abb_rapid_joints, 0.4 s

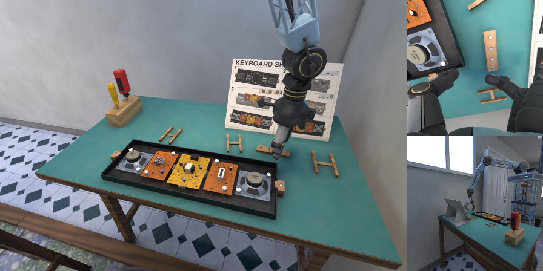R joints 22 78 -14 81 35 25 -51, 660 -377 84, 0 0 -100, 99 -11 0, 55, tips 0 -48 174, 30 125 157, 0 30 160, -30 124 157. Torso joints 910. Base. Camera 87 -413 523, 69 41 -60, 48 -88 -4
MoveAbsJ [22.0,78.0,-14.5,81.3,34.8,25.0,-51.1], vmax, fine, tool0;
g_MoveTo 55.0;
Set_thumb [0.0,-48.3,174.1];
Set_index [30.3,124.6,156.8];
Set_middle [0.0,30.1,160.2];
Set_ring [-30.3,124.4,157.3];
Set_torso [909.9];
Set_base [0.0,0.0,0.0];

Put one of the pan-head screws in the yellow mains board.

MoveAbsJ [20.3,79.9,-17.1,77.5,37.3,28.1,-42.7], vmax, fine, tool0;
g_MoveTo 27.0;
Set_thumb [0.0,-31.0,158.3];
Set_index [30.3,125.2,157.3];
Set_middle [0.0,18.8,160.1];
Set_ring [-30.3,123.9,157.5];
